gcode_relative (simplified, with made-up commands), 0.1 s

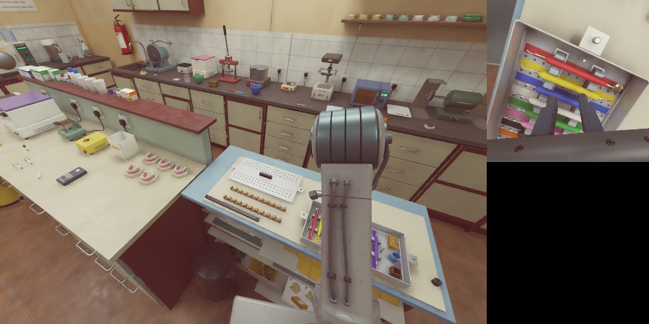R 482 -82 72, 0 0 -100, 98 19 0, 28. Base. Camera 7 165 724, 75 14 -64, 18 -98 0

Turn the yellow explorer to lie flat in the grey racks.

G91 G1 X-1.0 Y-2.9 Z0.2 A0.0 B0.0 C8.1 S28.1
